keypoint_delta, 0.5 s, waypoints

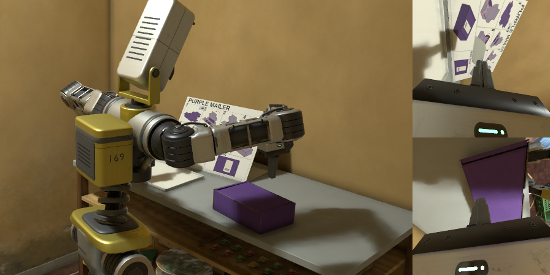R 248 612 1719, 1 100 1, -79 1 -61, 0. L -130 650 2080, 74 0 67, 0 -100 0, 0. Base. Camera 768, 1 28 96, 100 -5 0

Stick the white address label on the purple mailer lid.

R500500500 L612496347507501491507501491 B500500500
